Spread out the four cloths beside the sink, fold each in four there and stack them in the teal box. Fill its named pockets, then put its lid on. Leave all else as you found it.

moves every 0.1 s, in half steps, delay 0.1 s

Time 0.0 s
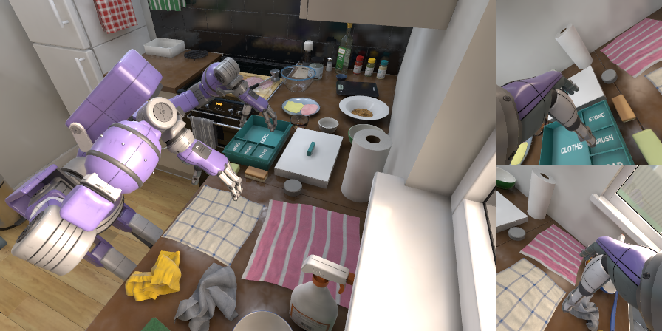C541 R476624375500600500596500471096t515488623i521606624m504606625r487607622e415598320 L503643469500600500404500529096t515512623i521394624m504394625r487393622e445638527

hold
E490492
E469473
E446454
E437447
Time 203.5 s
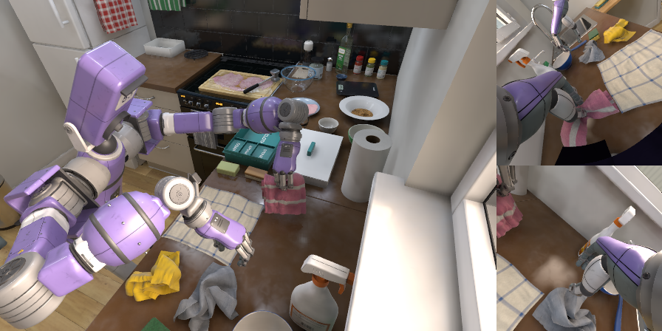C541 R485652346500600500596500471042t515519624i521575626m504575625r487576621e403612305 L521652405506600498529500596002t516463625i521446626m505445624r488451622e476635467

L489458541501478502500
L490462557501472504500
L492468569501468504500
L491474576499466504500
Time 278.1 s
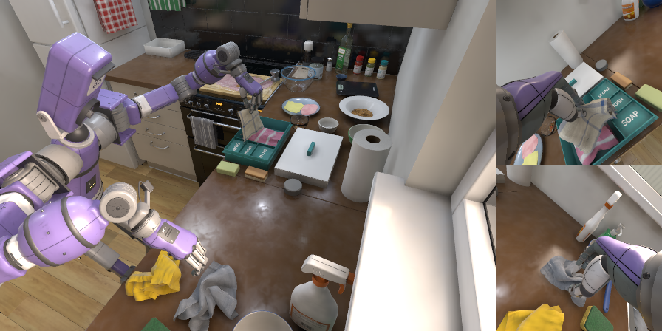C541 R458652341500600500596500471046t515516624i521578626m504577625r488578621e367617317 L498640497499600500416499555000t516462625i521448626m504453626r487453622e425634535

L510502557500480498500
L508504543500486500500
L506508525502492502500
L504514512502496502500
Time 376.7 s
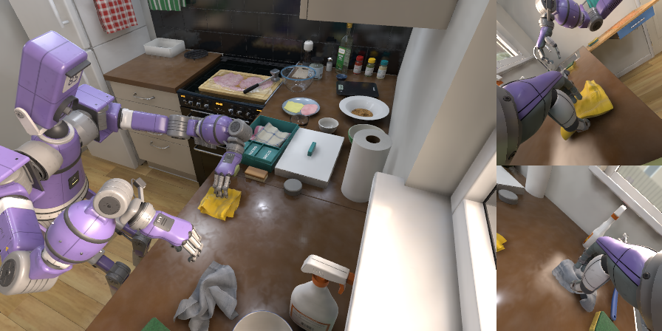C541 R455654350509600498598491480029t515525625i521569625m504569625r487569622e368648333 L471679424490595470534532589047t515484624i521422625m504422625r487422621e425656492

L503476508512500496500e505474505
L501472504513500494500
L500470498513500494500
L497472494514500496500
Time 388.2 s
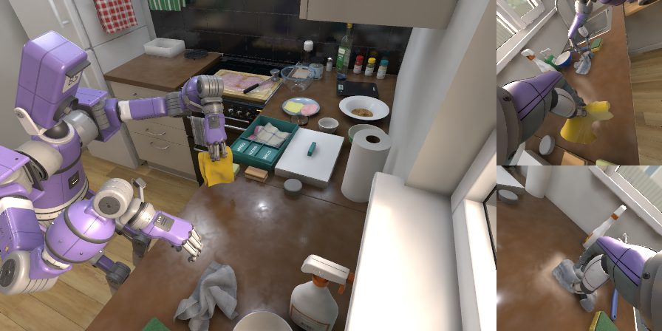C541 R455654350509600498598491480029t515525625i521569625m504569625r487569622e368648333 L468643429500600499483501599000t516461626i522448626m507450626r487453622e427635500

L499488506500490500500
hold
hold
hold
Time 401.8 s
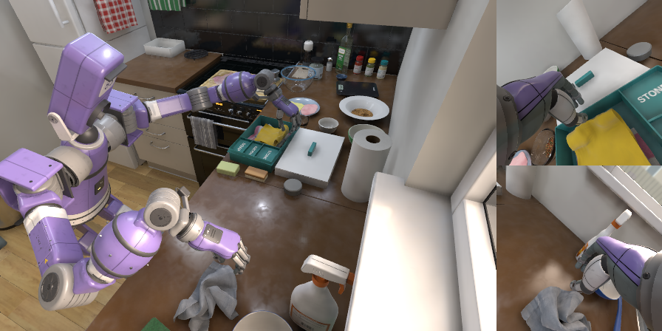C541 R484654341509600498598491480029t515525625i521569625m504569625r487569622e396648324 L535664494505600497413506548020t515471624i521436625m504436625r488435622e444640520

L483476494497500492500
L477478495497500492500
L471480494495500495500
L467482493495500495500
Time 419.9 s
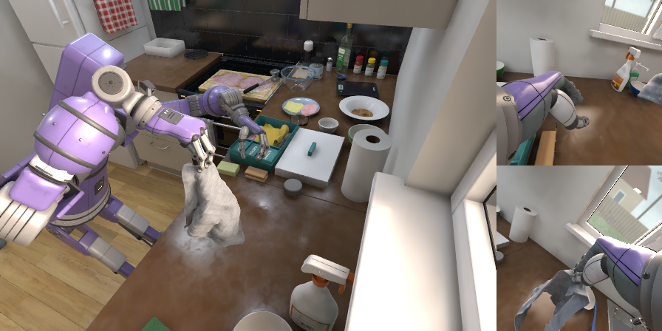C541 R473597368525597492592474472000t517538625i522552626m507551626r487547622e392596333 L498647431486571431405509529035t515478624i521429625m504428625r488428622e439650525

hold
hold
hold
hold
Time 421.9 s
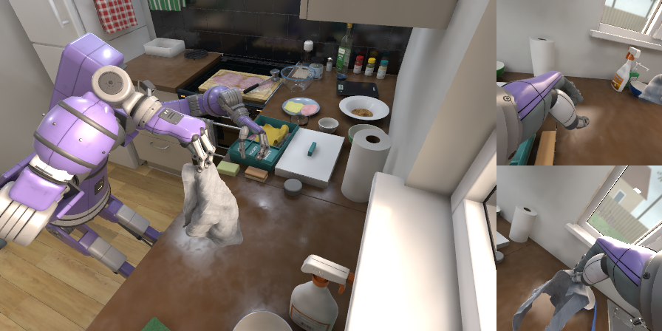C541 R473597368525597492592474472000t517538625i522552626m507551626r487547622e392596333 L498647431486571431405509529035t515478624i521429625m504428625r488428622e439650525

hold
hold
hold
hold
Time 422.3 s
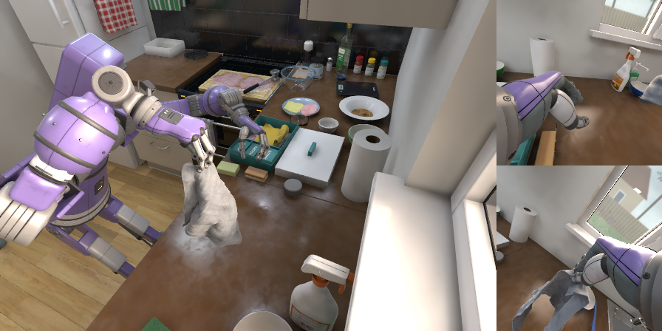C541 R473597368525597492592474472000t517538625i522552626m507551626r487547622e392596333 L498647431486571431405509529035t515478624i521429625m504428625r488428622e439650525

hold
hold
hold
hold
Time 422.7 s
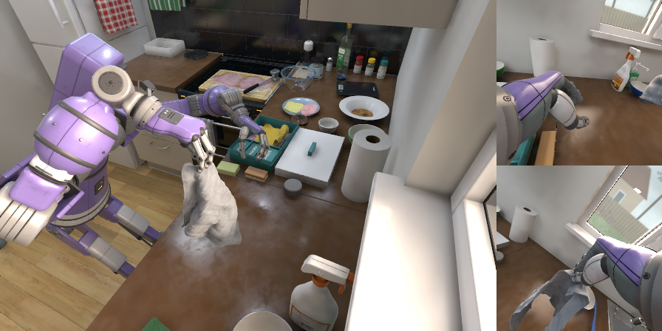C541 R473597368525597492592474472000t517538625i522552626m507551626r487547622e392596333 L498647431486571431405509529035t515478624i521429625m504428625r488428622e439650525

hold
R500500500500504500500 L497498496498500500500
R500500500500508500500 L495496491496498503500
R500500502500514500500 L492494485496496503500
R500502502500518500500 L491490481494494501500
R500504502500522500500 L489488477492494501500
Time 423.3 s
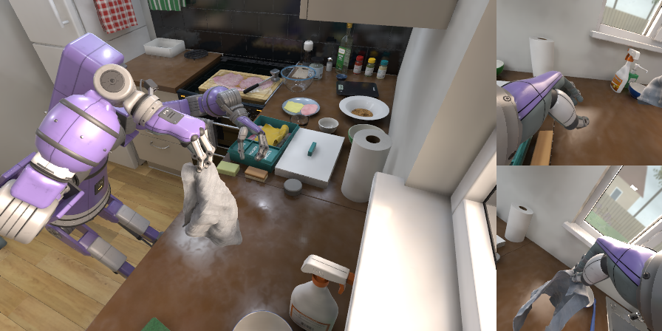C541 R473597368525597491591474466000t517538625i522552626m507551626r487547622e393595334 L497646430486569429404508527035t515478624i521429625m504428625r488428622e439650524

R500502500500524500500 L486486476492492503500
R500502500500524500500 L484486474492492503500
R500502500500526500500 L484486474490492503500
R500502502498526500500 L486488474490492503500
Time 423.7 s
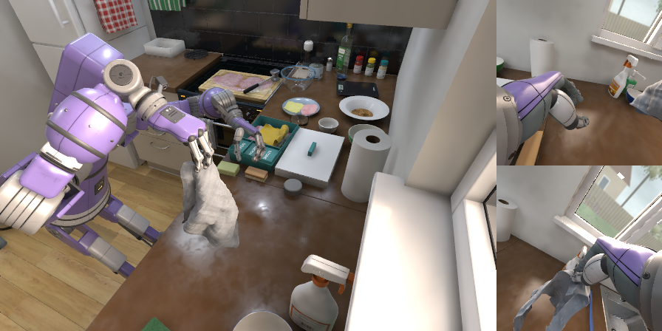C541 R473597368523597487583474451000t517538625i522552626m507551626r487547622e395593338 L494643424489565425403508521035t515478624i521429625m504428625r488428622e440651523

R500502502498526500500 L486486474490492503500
R502502502500526500500 L486486474490492503500
R502502502500526500500 L486486474490492503500
R500502500500526500500 L486486474492492503500e508498487
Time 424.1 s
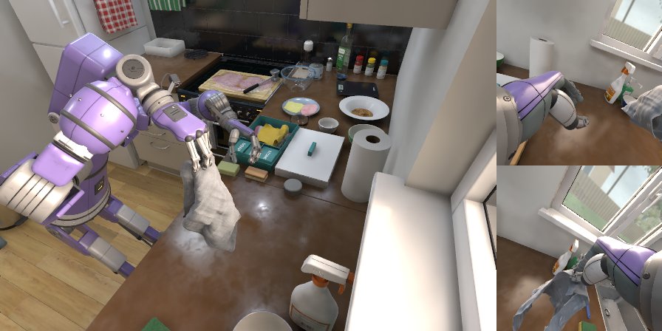C541 R473598368520596483572474436000t517538625i522552626m507551626r487547622e398590343 L491640418492559419401507515035t515478624i521429625m504428625r488428622e442652520

R500502502500526500500 L484486474492492503500
R500502502500524500500 L486486474490492503500
R502504502500526500500e510488531 L486488472490492503500
R502502500500526500500e503480534 L486486474492492503500
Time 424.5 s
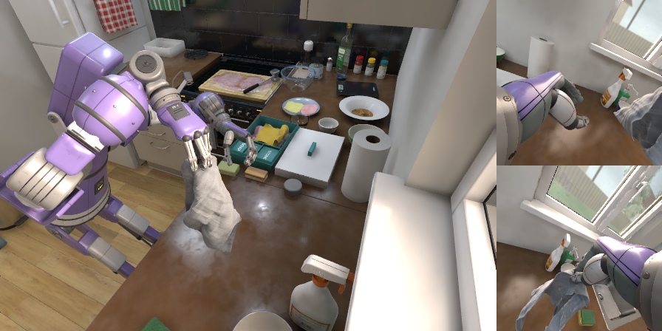C541 R473598368516597480559474423000t516538625i522552626m507551626r487547622e401589349 L488637412496553415400505508035t515478624i521429625m504428625r488428622e444652517

R500502500500526500500e499476535 L484486474492492503500
R500502500500526500500e499474536 L484486474490492503500
R500502502500524500500e499476538 L486486474490492503500
R500500502500524500500e499478538 L486488476492492503500
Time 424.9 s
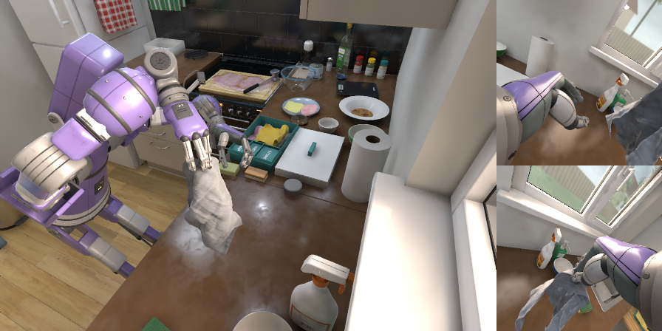C541 R473599368512597477542474413000t516538625i522552626m507551627r487547622e401584356 L485633407500548412400503502035t515478624i521429625m504428625r488428622e446653511

R500500500500522500500e502480540 L486488476492492503500
R502502500500518500500 L489490479494494501500
R502502500500516500500e502492528 L491494483494496501500
R500502500500512500500 L494494489
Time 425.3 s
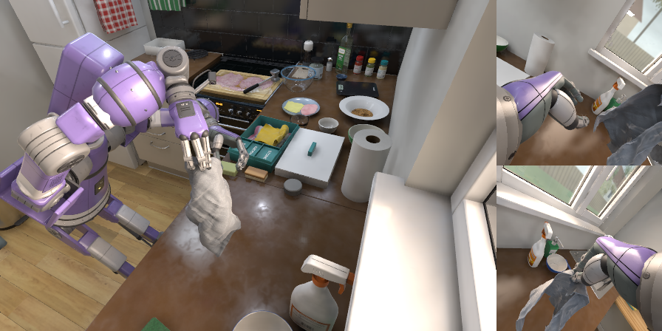C541 R473599368508597475528474407000t516538625i522552626m507552627r487547622e402581364 L482631401504543410400501496035t515478624i521429625m504428625r488428622e449654506

R500500502500508500500 L495496493498498502500
R500500500
L500500498
hold
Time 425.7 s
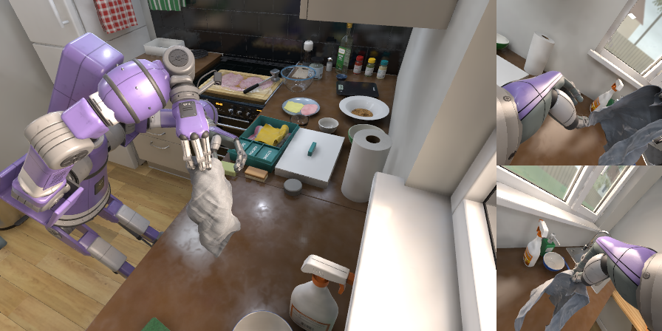C541 R473599368506597475522474406000t516538625i522552626m507552627r487547622e402580367 L481630400505541409400500495035t515478624i521429625m504428625r488428622e449654504

hold
hold
L501502496
L501504490
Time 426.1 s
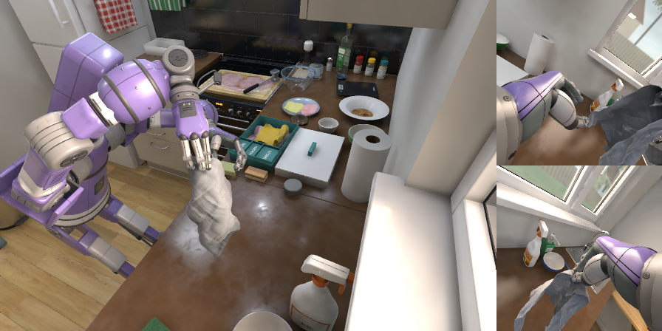C541 R473599368506597475522474406000t516538625i522552626m507552627r487547622e402580367 L481630399505541409400500495035t515478624i521429625m504428625r488428622e449654504

L499508482
L499510478
L498512474
L498512470
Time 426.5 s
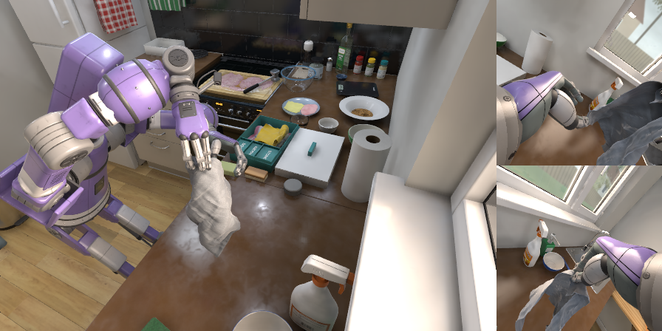C541 R473599368506597475522474406000t516538625i522552626m507552627r487547622e402580367 L481632395505541409400500495035t515478624i521429625m504428625r488428622e450655500

L499512468
L499514468e505504475
L500514470e503506481
L498512472e503506477
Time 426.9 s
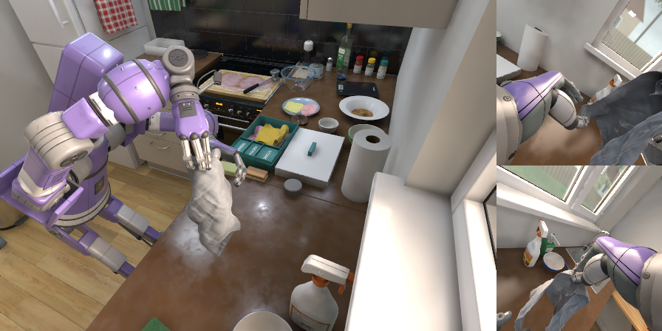C541 R473599368506597475522474406000t516538625i522552626m507552627r487547622e402580367 L481634389505541409400500495035t515478624i521429625m504428625r488428622e451657495

L499510476e503506479
Re497496505 L499508480
L500506486
L499504492
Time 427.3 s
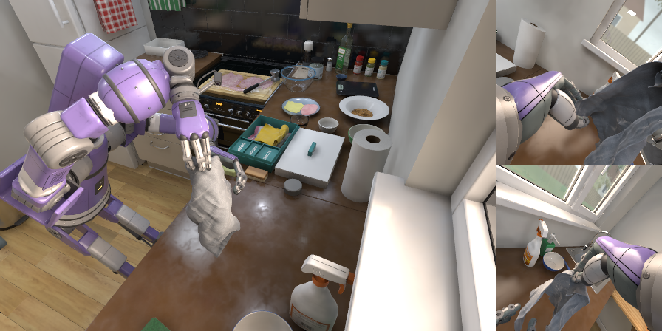C541 R473599368506597475522474406000t516538625i522552626m507552627r487547622e402579367 L481637384505541409400500495035t515478624i521429625m504428625r488428622e452658490

L499502496
hold
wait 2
Lt500494500i500505500m500505500r500506500
hold
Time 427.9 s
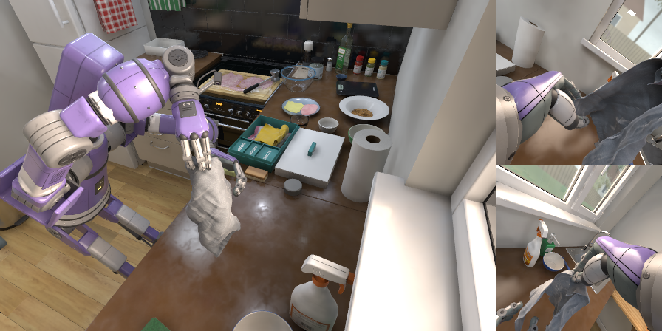C541 R473599368506597475522474406000t516538625i522552626m507552627r487547622e402579367 L481637383505541409400500495035t515478624i521429625m504428625r488428622e452658489

Lt500494500i500505500m500505500r500506500
Lt500495500i500505500m500505500r500506500
Lt500496500i500505500m500505500r500506500
Lt500496500i500505500m500505500r500506500
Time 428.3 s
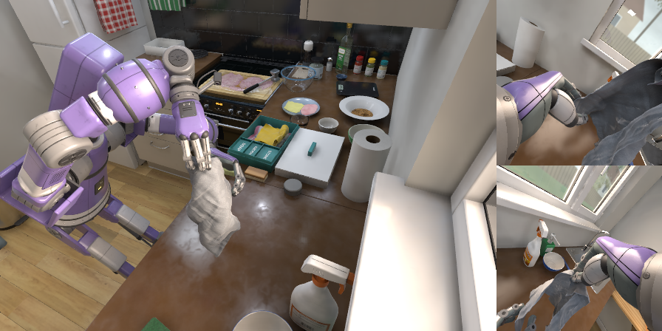C541 R473599368506597475522474406000t516538625i522552626m507552627r487547622e402579367 L481637383505541409400500495022t515471625i521435625m504434625r488435622e452658489

Lt500495500i500505500m500505500r500506500
Lt500495500i500505500m500505500r500506500
Lt500495500i500505500m500505500r500506499
Lt500495500i500505500m500505500r500506499
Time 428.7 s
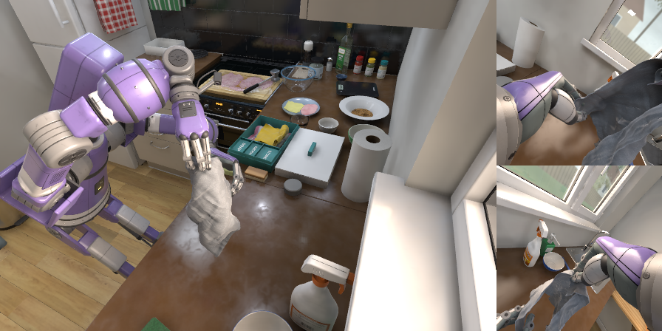C541 R473599368506597475522474406000t516538625i522552626m507552627r487547622e402579367 L481637383505541409400500495010t515466625i521441625m504440625r488443622e452658489

Lt500495500i500505500m500505500r500505500
Lt500495500i500506500m500505500
Lt500495500i500506500m500505500r500505500
Lt500494500i500507499m500505500
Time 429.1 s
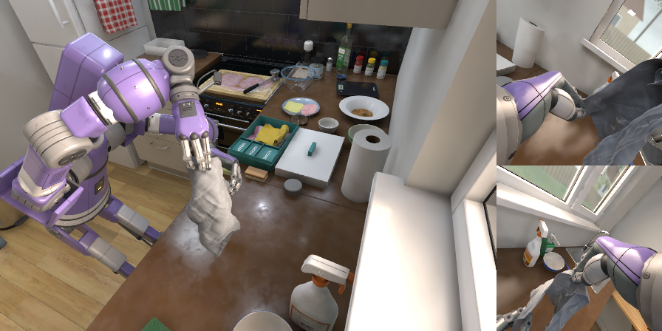C541 R473599368506597475522474406000t516538625i522552626m507552627r487547622e402579367 L481637383505541409400500495000t515461625i521446626m504447625r488449622e452658489

Lt500493499m500505500
Lt500489497i499508498m500502499
Lt503475489i498516493m501506496
Lt505463480i497524488m501510493
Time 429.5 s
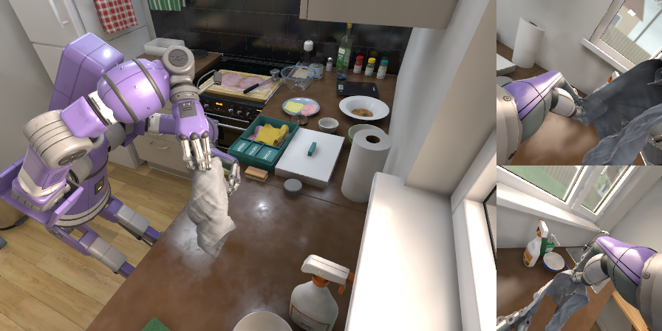C541 R473599368506597475522474406000t516538625i522552626m507552627r487547622e402579367 L481637383505541409400500495000t515460626i522448626m504450626r488453621e452658489

Lt506458476i498526487m501512493
hold
hold
hold
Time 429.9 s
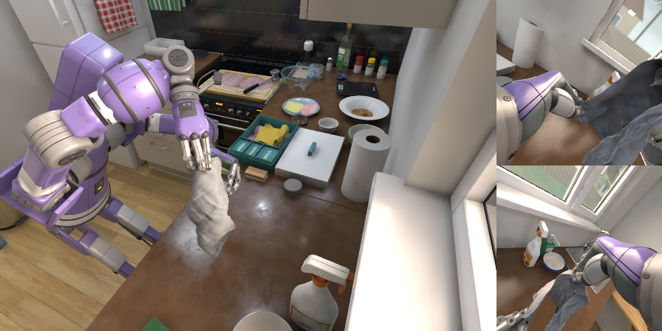C541 R473599368506597475522474406000t516538625i522552626m507552627r487547622e402579367 L481637383505541409400500495000t514458625i521450625m505451625r488453621e452658489

hold
hold
hold
hold
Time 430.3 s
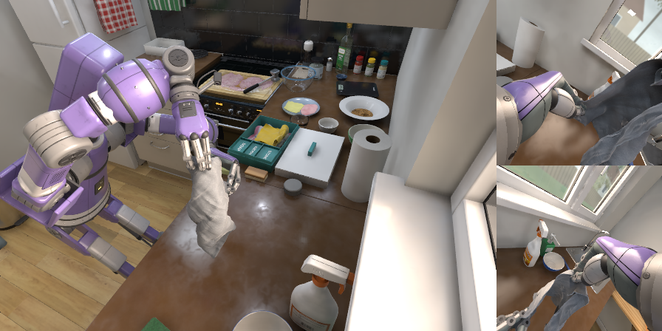C541 R473599368506597475522474406000t516538625i522552626m507552627r487547622e402579367 L481637383505541409400500495000t514458625i521450625m505451625r488453621e452658489

hold
hold
hold
hold
hold
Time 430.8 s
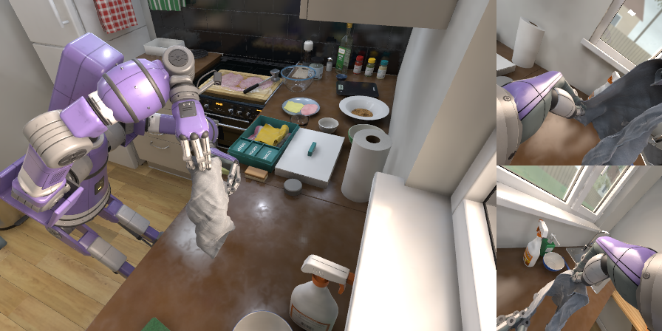C541 R473599368506597475522474406000t516538625i522552626m507552627r487547622e402579367 L481637383505541409400500495000t514458625i521450625m505451625r488453621e452658489

hold
hold
R500502500500496498500 L503498506502502498500
R500502502500490498500 L503496510506504497500
R500502502501484496500 L506492515510504497500
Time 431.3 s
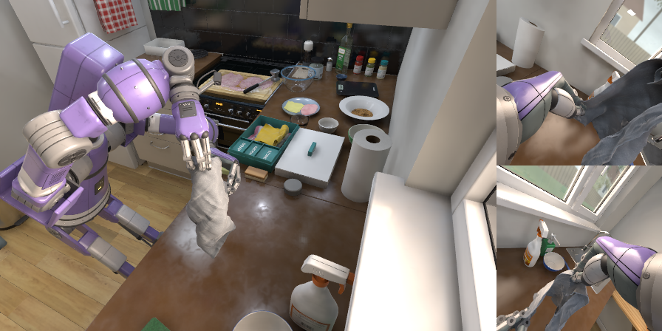C541 R473600368507597475523474406000t516538625i522552626m507552627r487547622e402579367 L481637383505542409400500495000t514458625i521450625m505451625r488453621e452658490

R500504502503480493500 L509490521514506496500
R502508502505474491500 L512488527518508495500
R504510501505472489500 L512484529519510493500t506461477
R504512501505470489500 L514484528521510493500
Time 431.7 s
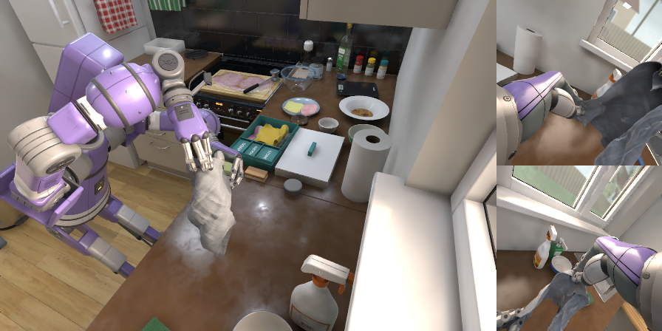C541 R474601369515596478536474410000t516538625i522552626m507552627r487547622e398579359 L483635388502550413400504500000t514458625i521450625m505451625r488453621e452653493

R504512501507470491500 L514482528521510493500
R506514501507470491500e488526447 L514480528523512491500
R508516501507470491500e496538444 L516480528523510491500
R510518501507470491500e498544444 L518480530525510490500
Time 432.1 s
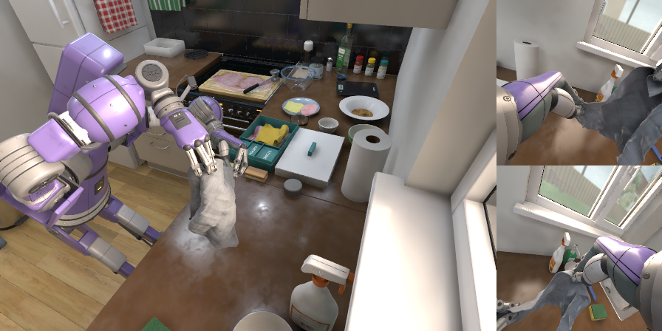C541 R475603369526596487553474419000t516538625i522552626m507552627r487547622e394582348 L485632394499563422401509509000t514457624i522450626m505451625r488453621e453645497

R510516499506470489500e499548448 L520480527525510488500
R512520500508470489500e499554448 L522478527525512488500
R514522500509470491500e499556452 L522476525524512486500
R516524498509470491500e498554458 L524474525524510484500
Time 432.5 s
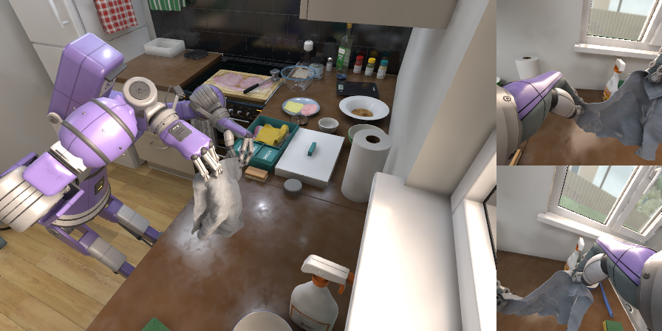C541 R478607370535594498568473431000t516538625i522552626m507551627r487547622e394593337 L490628401499576435403514519000t514457624i522450626m505451625r488453621e453638499

R516524498509472491500e492550461 L525476523526508484500
R516524500509474491500 L525476519526508482500
R516522500509474491500 L524478515524506482500
R516524500509476491500 L526482512522506483500
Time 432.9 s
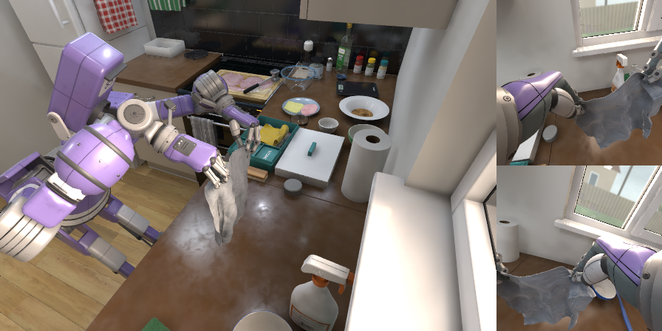C541 R482612370540591512579472445000t516538625i522552626m507551627r487547622e392603328 L495623406505587451407521529000t514457624i522450626m505451625r488453621e454630497

R516522500507480493500 L527482508521506481500
R514518500505484493500 L523486505518504483500
R512514500505486495500 L519488505514502486500
R508512501503490495500 L515490504508502489500
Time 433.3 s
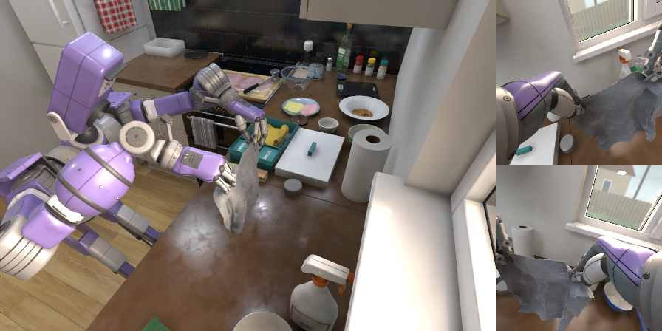C541 R485616371543588523585470456000t517538625i522552626m507551626r487547622e390610324 L501619409514592464411528536000t514456624i522450626m505451625r488453621e454625495

R506508501502494498500 L510494501505502493500
L506498499
hold
hold
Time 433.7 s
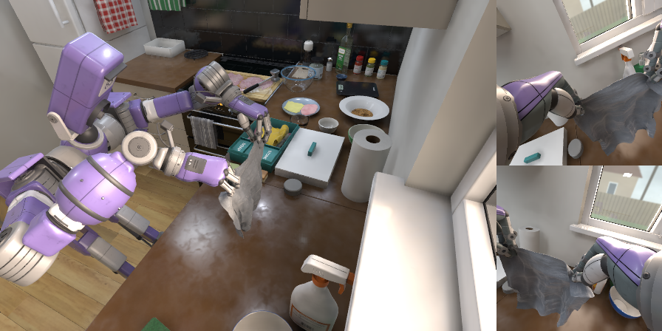C541 R487618371543586526587469461000t517538625i522552626m507551626r487547622e390612323 L504618409519593468413531539000t514456624i522450626m505451625r488453621e454624494

hold
hold
hold
hold
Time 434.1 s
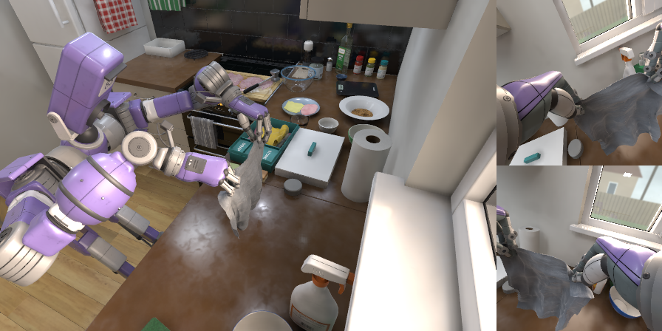C541 R487618371543586527587469461000t517538625i522552626m507551626r487547622e390612323 L504618409519593468413531539000t514456624i522450626m505451625r488453621e454624494

hold
hold
Lt506462478
hold
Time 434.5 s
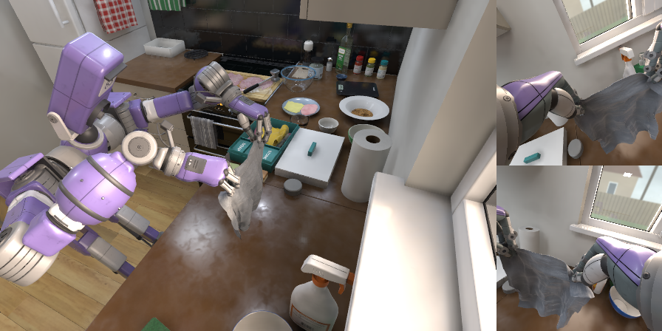C541 R487618371543586527587469461000t517538625i522552626m507551626r487547622e390612323 L504618409519593468413531539000t514456624i522450626m505451625r488453621e454624494

hold
hold
hold
hold
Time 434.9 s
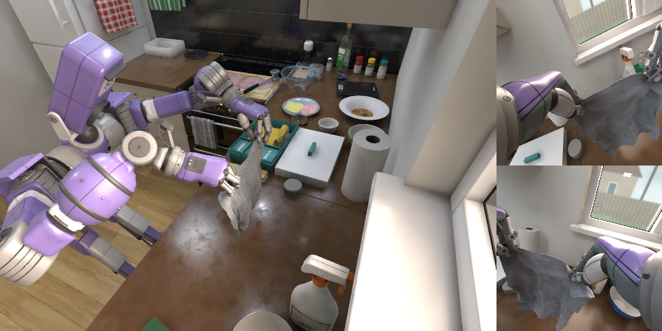C541 R487618371543586527587469461000t517538625i522552626m507551626r487547622e390612323 L504618409519593468413531539000t514456624i522450626m505451625r488453621e454624494

hold
hold
hold
hold
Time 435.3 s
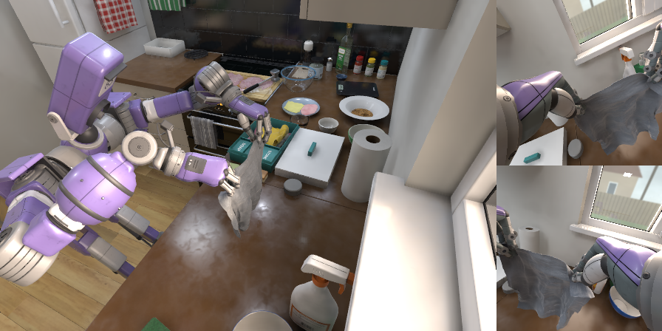C541 R487618371543586527587469461000t517538625i522552626m507551626r487547622e390612323 L504618409519593468413531539000t514456624i522450626m505451625r488453621e454624494

hold
hold
hold
hold
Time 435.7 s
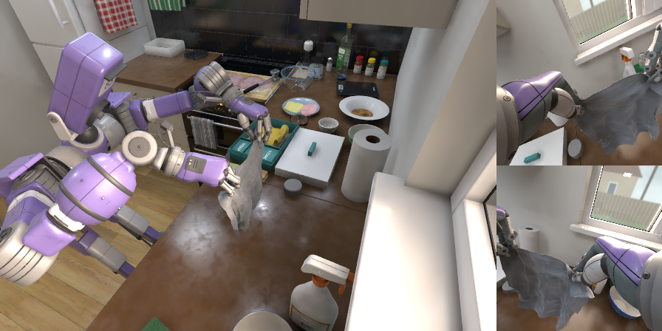C541 R487618371543586527587469461000t517538625i522552626m507551626r487547622e390612323 L504618409519593468413531539000t514456624i522450626m505451625r488453621e454624494

hold
hold
hold
hold
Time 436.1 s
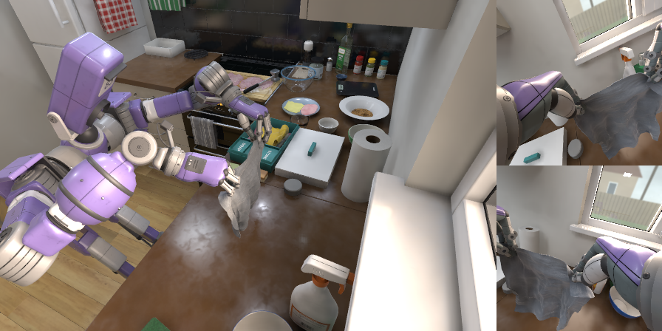C541 R487618371543586527587469461000t517538625i522552626m507551626r487547622e390612323 L504618409519593468413531539000t514456624i522450625m505450625r488453621e454624494

hold
hold
hold
hold
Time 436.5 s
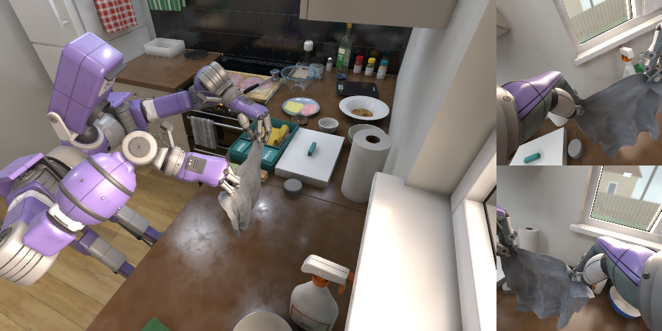C541 R487618371543586527587469461000t517538625i522552626m507551626r487547622e390612323 L504618409519593468413531539000t514456624i522450626m505450625r488453621e454624494

hold
hold
hold
hold
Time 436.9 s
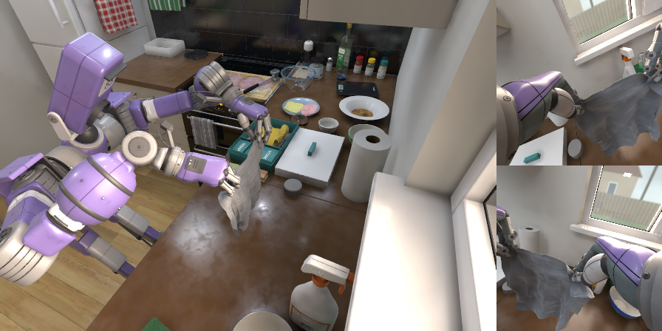C541 R487618371543586527587469461000t517538625i522552626m507551626r487547622e390612323 L504618409519593468413531539000t514456624i522450626m505450625r488453621e454624494

hold
hold
hold
hold
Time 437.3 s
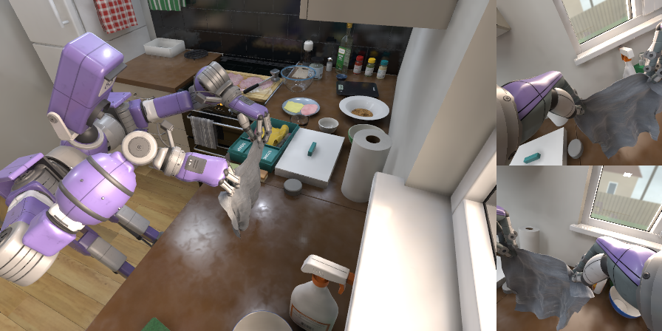C541 R487618371543586527587469461000t517538625i522552626m507551626r487547622e390612323 L504618409519593468413531539000t514456624i522450626m505450625r488453621e454624494

hold
hold
hold
hold
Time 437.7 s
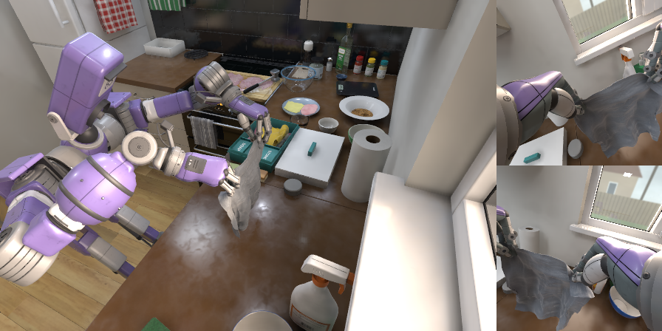C541 R487618371543586527587469461000t517538625i522552626m507551626r487547622e390612323 L504618409519593468413531539000t514456624i522450626m505450625r488453621e454624494

hold
R492500503 L492500503502500500500
R484502504501500504500 L485500506502500502500
R473502508501500506500 L473500510503500506500e494492515
R466502513501500508500 L466502513503500508500
